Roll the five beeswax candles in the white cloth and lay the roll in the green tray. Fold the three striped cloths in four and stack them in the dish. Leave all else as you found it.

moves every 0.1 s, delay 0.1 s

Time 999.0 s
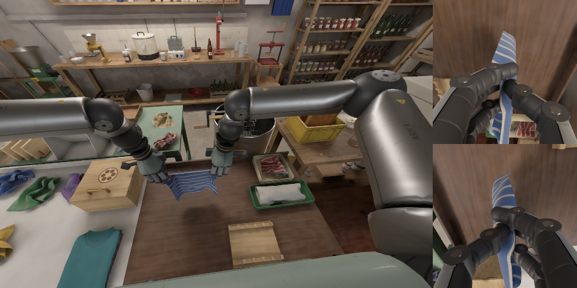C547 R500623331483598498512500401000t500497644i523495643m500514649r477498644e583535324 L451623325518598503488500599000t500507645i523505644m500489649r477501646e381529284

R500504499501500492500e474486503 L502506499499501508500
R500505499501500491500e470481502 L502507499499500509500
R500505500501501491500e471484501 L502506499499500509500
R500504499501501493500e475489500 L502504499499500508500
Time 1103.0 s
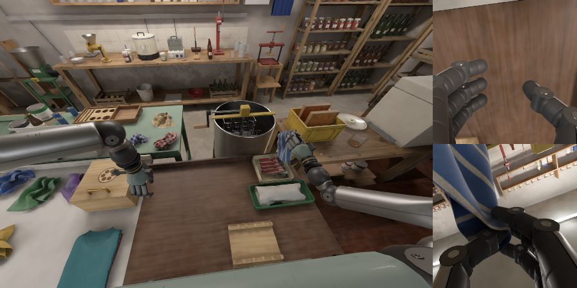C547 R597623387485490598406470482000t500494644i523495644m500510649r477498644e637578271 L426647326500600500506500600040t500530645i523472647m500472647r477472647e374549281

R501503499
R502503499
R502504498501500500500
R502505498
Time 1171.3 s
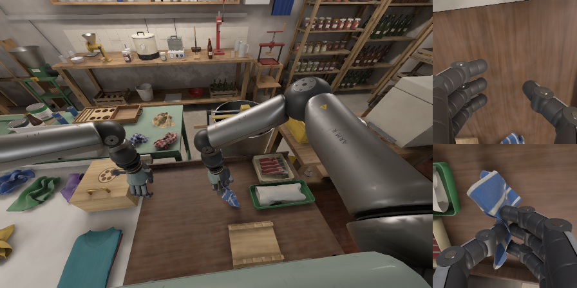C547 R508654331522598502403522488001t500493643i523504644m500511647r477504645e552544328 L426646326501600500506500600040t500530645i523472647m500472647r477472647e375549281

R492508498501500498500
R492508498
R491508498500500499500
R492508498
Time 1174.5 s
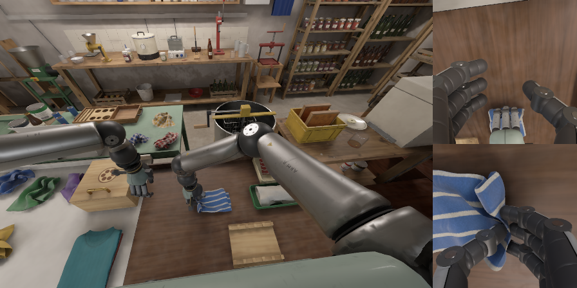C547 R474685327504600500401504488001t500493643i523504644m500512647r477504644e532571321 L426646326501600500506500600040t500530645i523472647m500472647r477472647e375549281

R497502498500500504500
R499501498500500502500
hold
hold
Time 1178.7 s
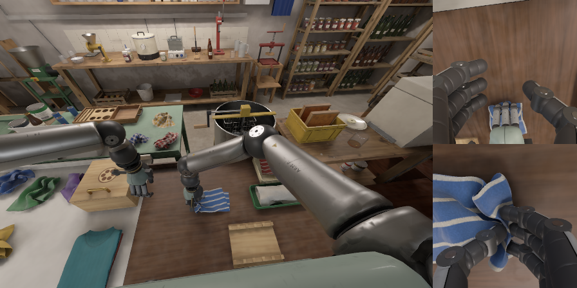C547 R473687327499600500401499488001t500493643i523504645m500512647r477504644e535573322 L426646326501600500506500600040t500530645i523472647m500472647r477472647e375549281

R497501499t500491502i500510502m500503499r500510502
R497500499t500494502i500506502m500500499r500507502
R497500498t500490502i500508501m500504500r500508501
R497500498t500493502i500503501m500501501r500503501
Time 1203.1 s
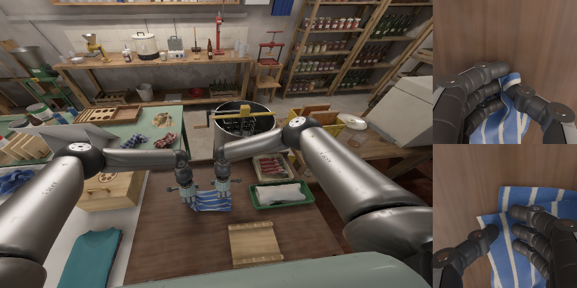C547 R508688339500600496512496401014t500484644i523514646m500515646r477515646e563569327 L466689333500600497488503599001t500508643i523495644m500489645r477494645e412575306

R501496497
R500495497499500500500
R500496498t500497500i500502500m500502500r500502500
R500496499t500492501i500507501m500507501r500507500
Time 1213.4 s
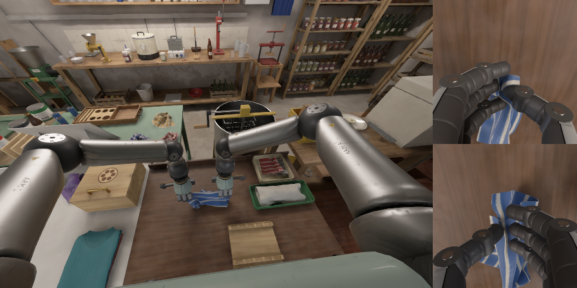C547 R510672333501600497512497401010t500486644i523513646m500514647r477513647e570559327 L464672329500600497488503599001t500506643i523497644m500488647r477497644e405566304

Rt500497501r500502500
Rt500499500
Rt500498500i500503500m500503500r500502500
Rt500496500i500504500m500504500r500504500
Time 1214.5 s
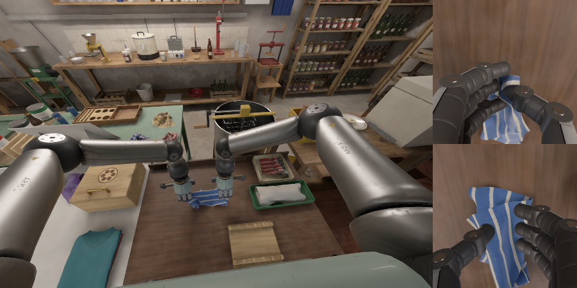C547 R510672333501600497512497401025t500478645i523520647m500521647r477521647e570559327 L464672329501600497488503599001t500506643i523497644m500488647r477497644e405566304

hold
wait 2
R501498499500500501500 L500496499
R503495498500500502500 L500493498
R505493498500500504500 L500489498
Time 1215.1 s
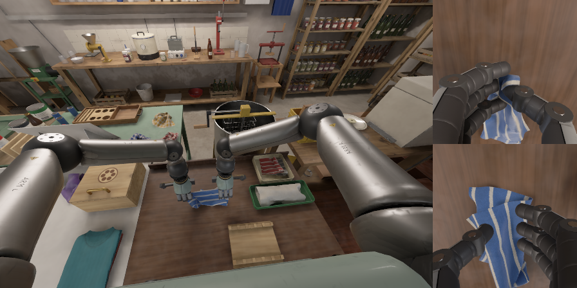C547 R510671333499600497512497401026t500478645i523521647m500521647r477521647e572558327 L464671328501600497488503599001t500506643i523497644m500488647r477497644e405566304

R506491498500500505500 L500486498501500500500
R507490497500500506500 L500483498
R508489497500500507500 L500481497501500500500
R508488498500500507500 L500480497
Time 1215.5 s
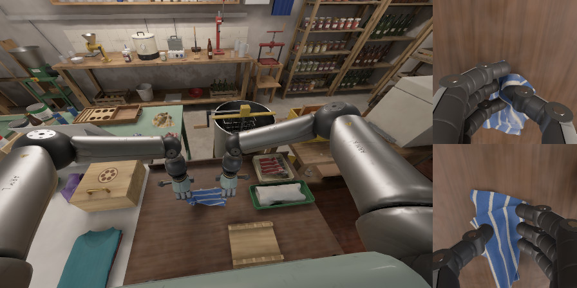C547 R513667333490599497512498401026t500478645i523521647m500521647r477521647e582557325 L464664328501600498488502599001t500506643i523497644m500488647r477497644e402562304

R508487498500500508500 L500479497501500500500
R508488497500501508500 L499480497e499484501
R507489496500501508500e527495489 L499481497501501500500e500479502
R507489496500500509500e513497495 L499480497e500478501
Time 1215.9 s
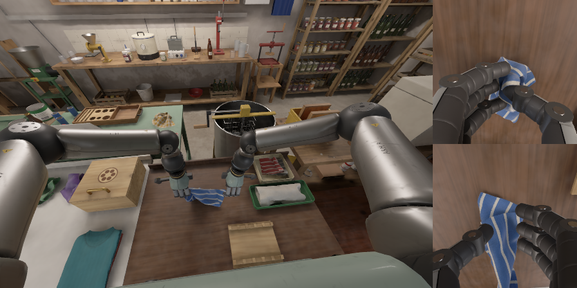C547 R516661332478598497512499401026t500478645i523521647m500521647r477521647e595554321 L463655327501600499488501599001t500506643i523497644m500488647r477497644e401554303

R507490496499500510500e527499487 L499480497e497482500
R506491496499500510500e529505484 L498481496500500499500e497487497
R505493495499500509500e525505485 L498481495500500499500
R504492496500500509500 L498479497501500498500
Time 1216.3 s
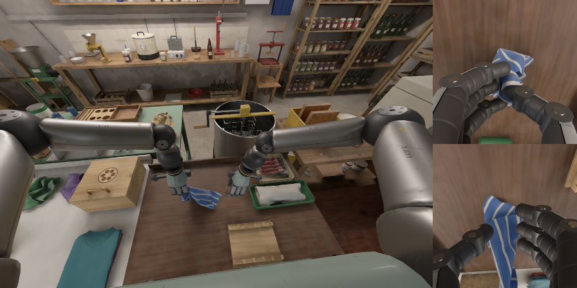C547 R518658331465594496512500401026t500478645i523521647m500521647r477521647e607555315 L463647326502600500488500599001t500506643i523497644m500488647r477497644e398547302

R504493494499500509500 L498481496e493485495
R504493494499500510500 L498481495500500498500e495479495
R505494495499500511500 L498481496e495481495
R505494495499500511500 L498481496500500498500
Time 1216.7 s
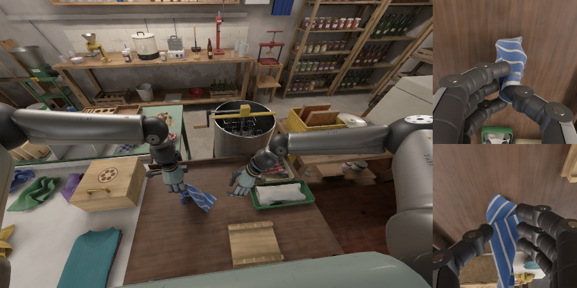C547 R520655329451587495512500401026t500478645i523521647m500521647r477521647e617556307 L462639325504600501488500599001t500506643i523497644m500488647r477497644e396540300

R505494495499500511500 L498480496
R503494495499500510500 L498481496500500498500
R503494495499500510500 L497481496500500498500
R503494495499500510500 L497481495500500498500
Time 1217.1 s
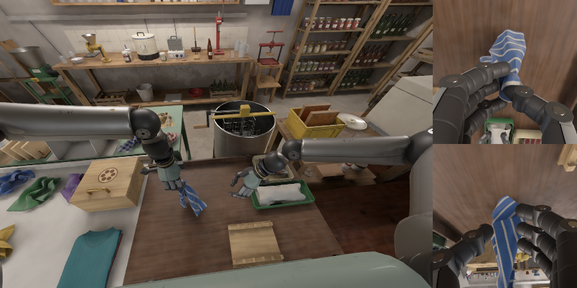C547 R521652327438578493512501401026t500478645i523521647m500521647r477521647e624559300 L461630323507600501488500599001t500506643i523497644m500488647r477497644e392536296

R502495494498500511500 L498480495500500498500e495484492
R501495495498500511500 L498481496500500498500e496479491
R502496495499500511500 L497480496500500498500e494483490
R501496494499500512500 L498481495500500497500e492490490
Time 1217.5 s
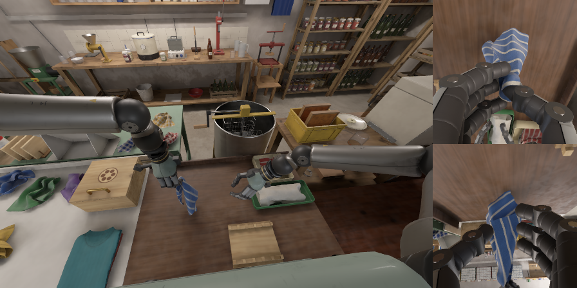C547 R522650326426567491512500401026t500478645i523521647m500521647r477521647e629561294 L461622322511599501489500599001t500506643i523497644m500488647r477497644e389529292

R499496493499500513500 L497481495500500497500
R497496494499500513500 L497481495501500497500
R496497495498500513500 L497481495501500497500
R496498495498500514500 L497481495500500497500
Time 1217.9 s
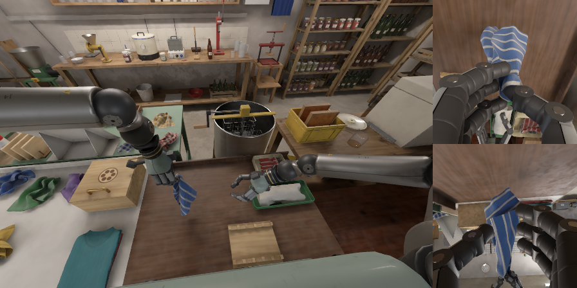C547 R521648323415551489512500401026t500478645i523521647m500521647r477521647e631565290 L460614320515599502488500599001t500506643i523497644m500488647r477497644e384526287

R496498494499501513500 L498481495500500497500
R496498494499501512500 L499483495500500497500
R497498495499500511500 L498485495500500497500
R497499496499500508500 L498489496
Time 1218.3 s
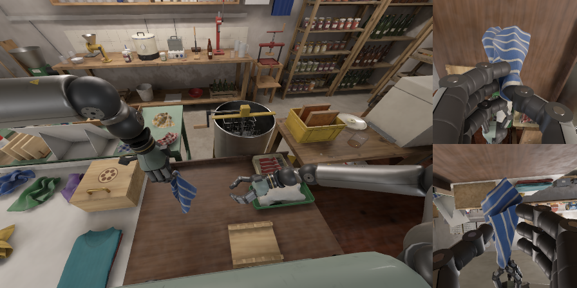C547 R520647321407534489512500401026t500478645i523521647m500521647r477521647e631570288 L459606318520598502488500599001t500506643i523497644m500488647r477497644e381524282

R497499498500500505500 L499493497500500499500
R498499498500500503500 L499496499
L499498499
hold
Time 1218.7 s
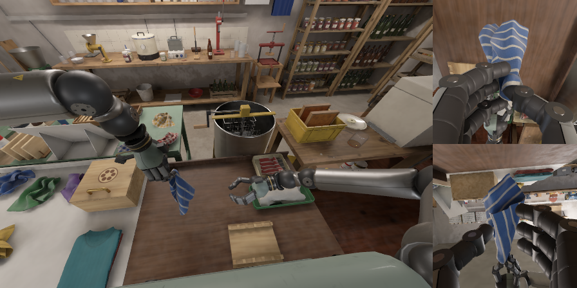C547 R519647321405529489512500401026t500478645i523521647m500521647r477521647e631572288 L459604318521598502488500599001t500506643i523497644m500488647r477497644e380524281

hold
hold
hold
hold
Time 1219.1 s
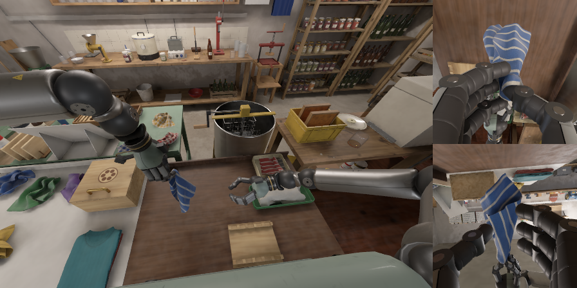C547 R519647321405529489512500401026t500478645i523521647m500521647r477521647e631572288 L459604318521598502488500599001t500506643i523497644m500488647r477497644e380524281

hold
hold
hold
hold
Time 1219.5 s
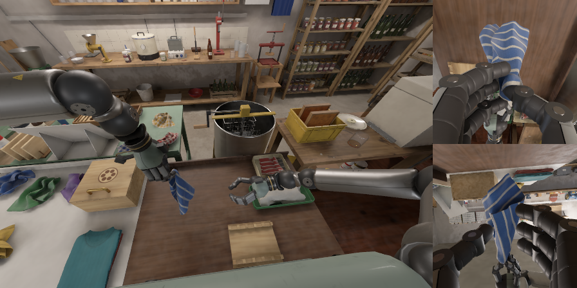C547 R519647321405529489512500401026t500478645i523521647m500521647r477521647e631572288 L459604318521598502488500599001t500506643i523497644m500488647r477497644e380524281

hold
hold
R499499499
hold
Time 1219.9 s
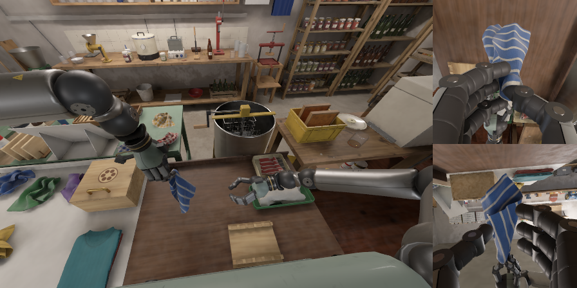C547 R519647321405529489512500401026t500478645i523521647m500521647r477521647e631572288 L459604318521598502489500599001t500506643i523497644m500488647r477497644e380524281

hold
hold
hold
R498499499 L499498499500502500500
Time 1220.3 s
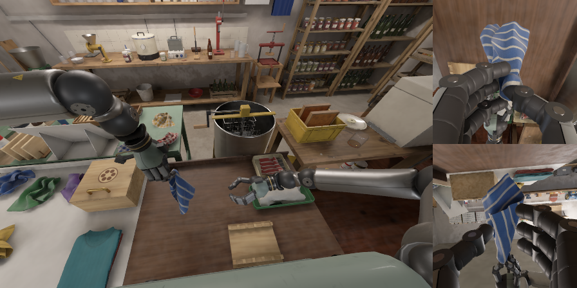C547 R519647321405529489512500401026t500478645i523521647m500521647r477521647e631572288 L459604318521598502489500599001t500506643i523497644m500488647r477497644e380524281

R497499499500500501500 L499497499500504500500
R495499499500500502500 L500495500501507500500
R494499500500500503500 L501493500501509500500
R493499500500500503500 L501492501500511500500
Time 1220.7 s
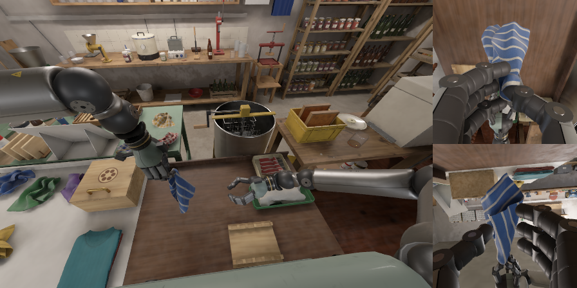C547 R517647321404526489512500401026t500478645i523521647m500521647r477521647e630573289 L459602318521598501498500600001t500506643i523497644m500488647r477497644e381523281

R492499500500500503500 L501491501500513500500e506492502
R491499500500500503500 L501491501500513500500t500493497e505491501
R491499500500500504500 L501490501500513500500
R491499500499500504500 L501490500500513500500
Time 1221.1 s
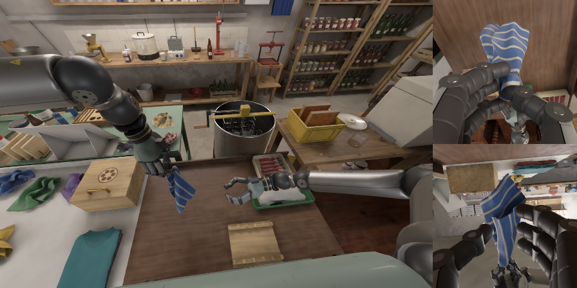C547 R513647322403521488512500401026t500478645i523521647m500521647r477521647e628576290 L460598319520598496518500598001t500506643i523497644m500488647r477497644e383519282

R492499500499500503500 L502490500500513499500i500501500m500510497e508488501
R492499500500500503500 L502491501500513500500e510483500
R491499500500500504500 L501491501500514500500t500493497r500501500e510486501
R492499500500500504500 L501491501500513500500e509490502
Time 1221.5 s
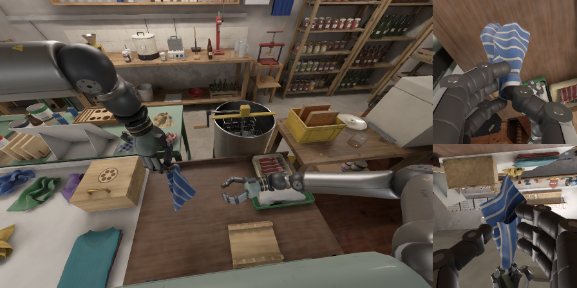C547 R510647322402516488512500401026t500478645i523521647m500521647r477521647e625579292 L461595320519598492538500592000t500506643i523497645m500488647r477497644e386513282

R491498500500500503500 L502490501500513500500
R491499500500500503500 L502490501500513500500t500492496m500511496r500501500
R491500500500500503500 L501491500500513500500i500501499
R491499499500500504500 L501491500500513500500e511487501
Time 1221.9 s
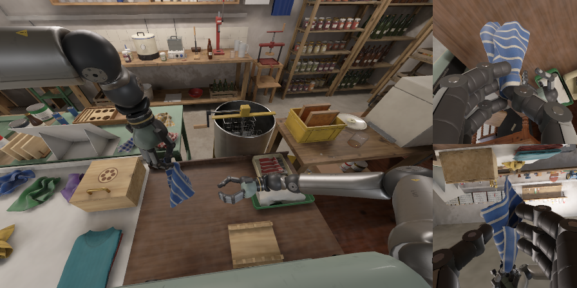C547 R506646323401511488513500401026t500478645i523521647m500521647r477521647e623582293 L461591321517598489556500583000t500505643i523497644m500487647r477498644e390510283

R490499499499501504500 L502491500500513500500e513482498
R490499500499501504500 L502491501500514500500e514485500
R490499500500500504500 L502491501500514500500e513490502
R489500500500500504500 L502491501500513500500e512491502
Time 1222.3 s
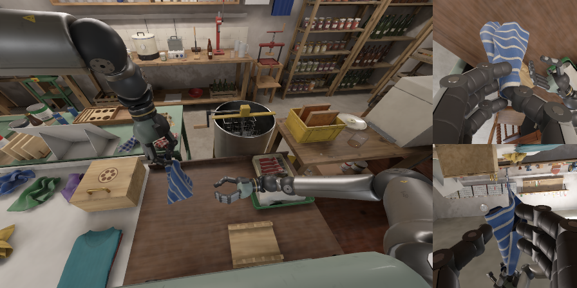C547 R502646323401504488512500401026t500478645i523521647m500521647r477521647e620586294 L462587322515598485572500569000t500505643i523498644m500487647r477498644e395503282

R488500500500500504500 L502491501500513500500
R489500500500500503500 L502491501500513500500
R489499499500500503500e490508505 L502490501500514500500
R490499499499500504500e489509505 L502490500500513500500
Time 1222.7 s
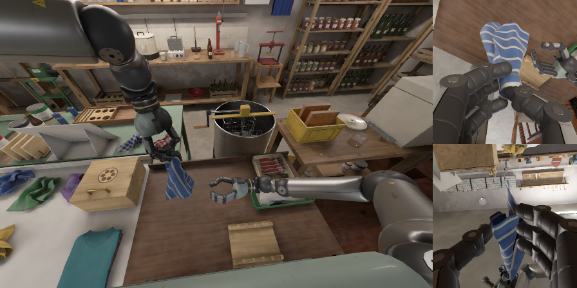C547 R497646323401499488512500401026t500478645i523521647m500521647r477521647e616590296 L464583322511598482585500553000t500505643i523498644m500487647r477498644e401499283

R489500499499500504500 L502491501500513500500
R489500500500500504500 L502491501500513500500
R489500500500500504500 L502491501500513500500
R489500500500500504500 L502491500500514500500
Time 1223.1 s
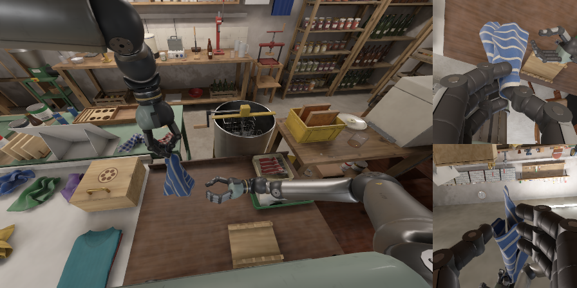C547 R492646324401492487513500401026t500478645i523521647m500521647r477521647e612595296 L465579323507598481594500535000t500505643i523498644m500487647r477498644e407495283

R489500499500500503500 L502491501500513500500e517486496
R490499499500501503500 L502492500500512500500e518484493
R492499499500501503500 L502493500500510500500e515488495
R494500499499500502500 L501494500500507500500
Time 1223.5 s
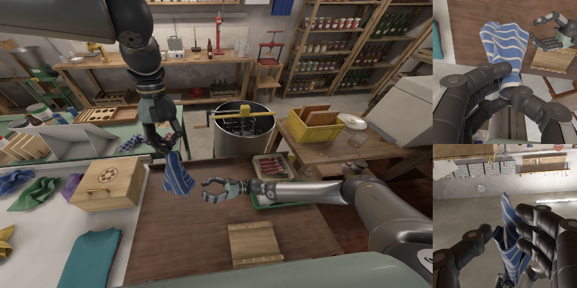C547 R488646324402487488512500401026t500478645i523521647m500521647r477521647e608599297 L465576324504598480599500517000t500505643i523498644m500487647r477498644e413489281

R495499500 L500496500500505500500
R497499500500500501500
hold
L500499498
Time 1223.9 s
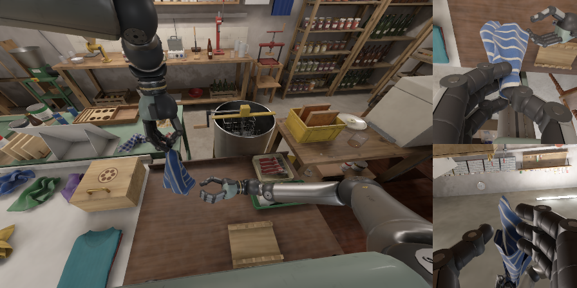C547 R487646324402486488512500401026t500478645i523521647m500521647r477521647e607600296 L466575325503598479599500513000t500505643i523498644m500487647r477498644e415488280

hold
hold
hold
hold
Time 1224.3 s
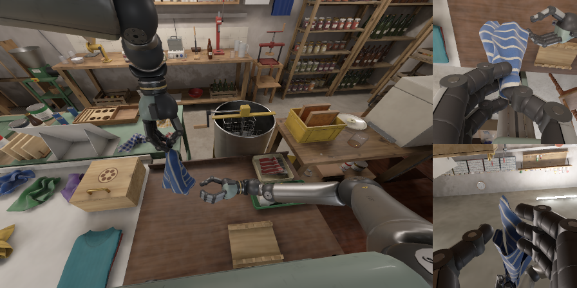C547 R487646324402486488512500401026t500478645i523521647m500521647r477521647e607600297 L466575324503598479599500513000t500505643i523498644m500487647r477498644e415488280

hold
hold
hold
hold
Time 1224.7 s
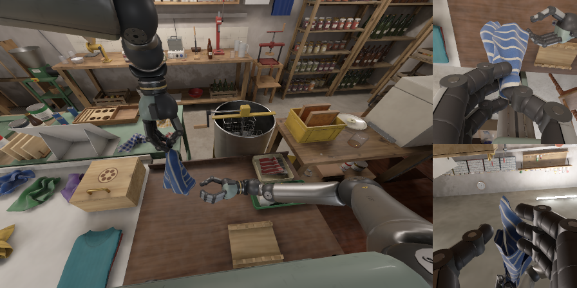C547 R487646324402486488512500401026t500478645i523521647m500521647r477521647e607600296 L466575324503598479599500513000t500505643i523498644m500487647r477498644e415488280

hold
hold
R497500498t500497500i500503500m500503500r500503500
R495500498500500502500t500496500i500504500m500504500r500504500
R492500498500500503500i500504500
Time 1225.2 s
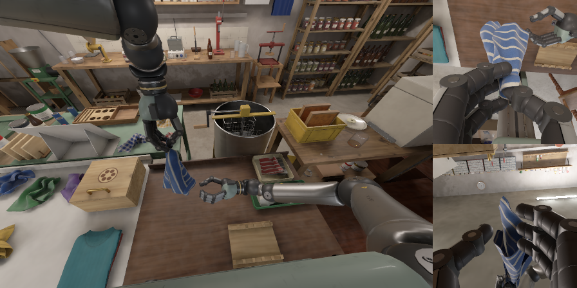C547 R486646324402485488512500401029t500476645i523522647m500523647r477523647e606601296 L466575324503598479599500513000t500505643i523498644m500487647r477498644e415488280

R490500498500500504500
R488499498500500504500
R487500497499500505500
R486500497499500505500
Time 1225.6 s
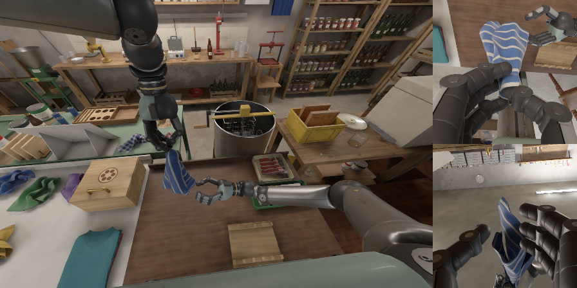C547 R481646323403478488512500401033t500474645i523525647m500525647r477525647e601606296 L466575324503598479599500513000t500505643i523498644m500487647r477498644e415488280

R486500497500500505500
R487499497500500505500
R486499497499500504500t500501500i500499500m500499500r500499500
R486498498500500503500
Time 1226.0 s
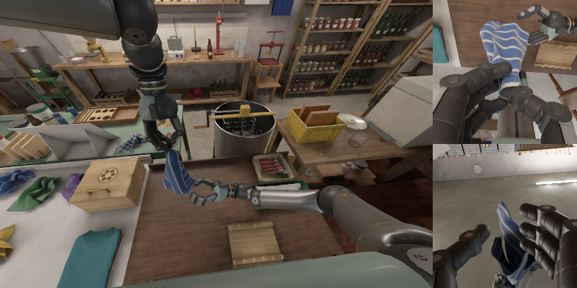C547 R475646323405471488513500401034t500474645i523525647m500525647r477525647e595612294 L466575324503598479599500513000t500505643i523498644m500487647r477498644e415488280

R487497498500501502500
R487495497
R488495497500500500500
R488494498
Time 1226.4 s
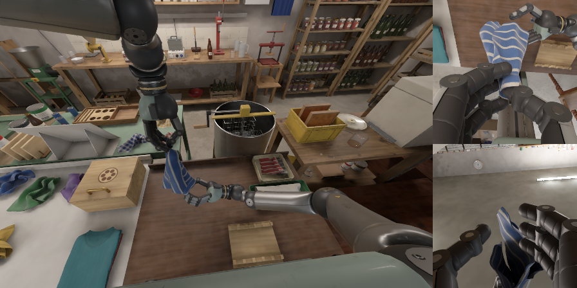C547 R470645322406469489512500401032t500475645i523524647m500524647r477524647e591613295 L466575324503598479599500513000t500505643i523498644m500487647r477498644e415488280

R488494498
R490495498
R491496497
R493496498
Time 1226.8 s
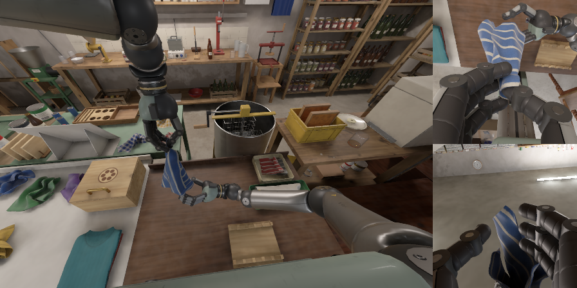C547 R465643321406469488512500401032t500475645i523524647m500524647r477524647e589613296 L466575324503598479599500513000t500505643i523498644m500487647r477498644e415488280

R495497498
R498498499
hold
hold
R500499499
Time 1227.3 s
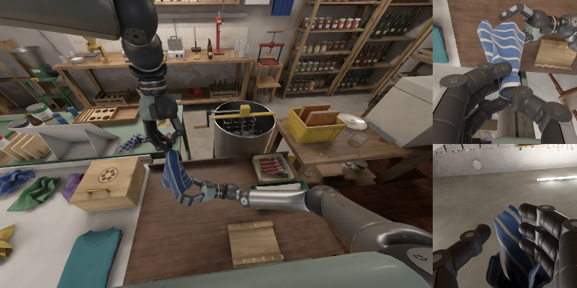C547 R464642321406469489512500401032t500475645i523524647m500524647r477524647e588614296 L466575324503598479599500513000t500505643i523498644m500487647r477498644e415488280

hold
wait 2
R501500498500502500500
R502501497500503500500
R503501496500505500500
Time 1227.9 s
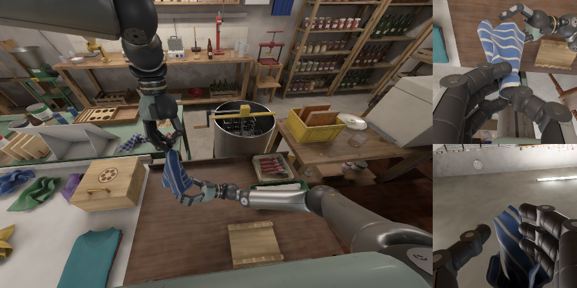C547 R464642321405469490510500401032t500475645i523524647m500524647r477524647e589614295 L466575324503598479599500513000t500505643i523498644m500487647r477498644e415488280

R504501496500507500500
R505502495500509500500
R505503494500510500500
R505503494501510500500
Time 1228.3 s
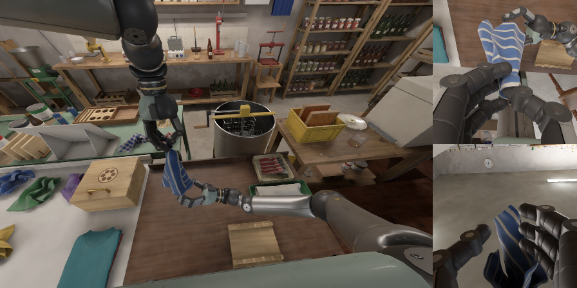C547 R466644320405469501499500400032t500475645i523524647m500524647r477524647e593616290 L466575324503598479599500513000t500505643i523498644m500487647r477498644e415488280

R505503494501510500500
R503502495500511500500
R501501496500511500500
R498498497500510501500e497507492
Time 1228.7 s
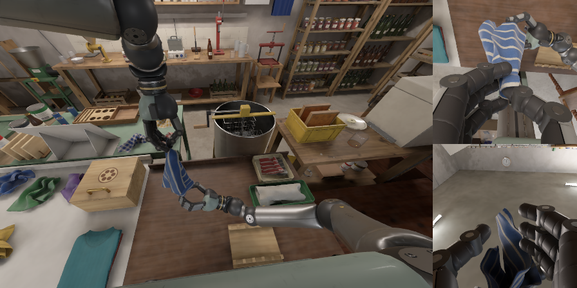C547 R468645318406469516483500401032t500475645i523524647m500524647r477524647e595619285 L466575325503598479599500513000t500505643i523498644m500487647r477498644e415488280

R495497499500509501500
R492496500500508500500
R492496501500508500500
R494497500500508500500
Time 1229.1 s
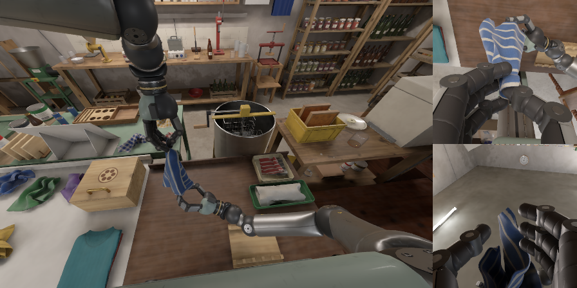C547 R466644319409469529470500405032t500475645i523524647m500524647r477524647e592622282 L466575325503598479599500513000t500505643i523498644m500487647r477498644e415488281

R495497500500506500500
R496497500500504500500
R497497500500503500500
R498498500500502500500
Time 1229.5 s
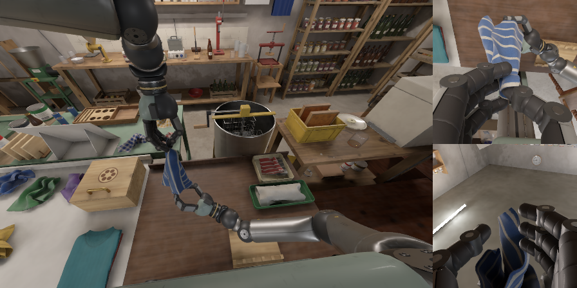C547 R464643320412469536462500408032t500475645i523524647m500524647r477524647e591624280 L466575325503598479599500513000t500505643i523498644m500487647r477498644e415488281

R499499499
hold
hold
hold
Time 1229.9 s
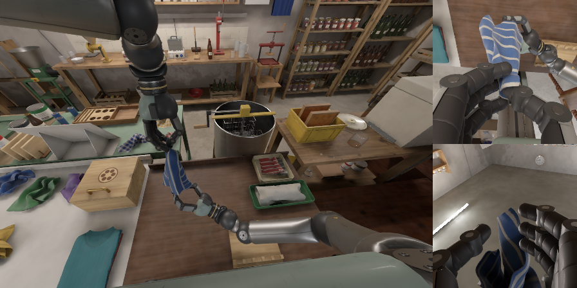C547 R463643320413469537461500408032t500475645i523524647m500524647r477524647e590624280 L466575325503598479599500513000t500505643i523498644m500487647r477498644e415488281

hold
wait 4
R498500496
R496500492
R494500491
